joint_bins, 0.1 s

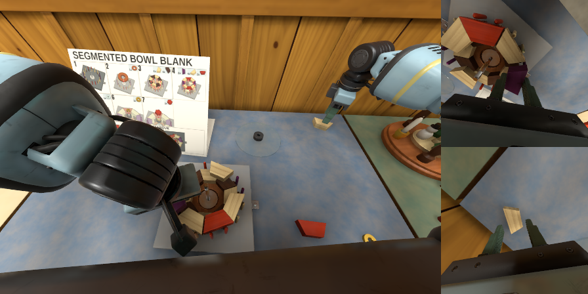R joints 116 47 -86 61 87 -88 -42, 628 -437 58, 1 0 -100, -82 57 -1, 47. L joints 139 25 -101 138 90 -82 127, 334 84 111, 19 5 -98, -25 97 0, 33. Torso joints 353. Base. Head -4 53. Camera 206 -5 456, 60 -4 -80, -7 -100 0

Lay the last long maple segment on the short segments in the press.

125 128 128 129 127 131 127 109 126 127 126 127 126 128 130 0 128 128 128 128 128 128
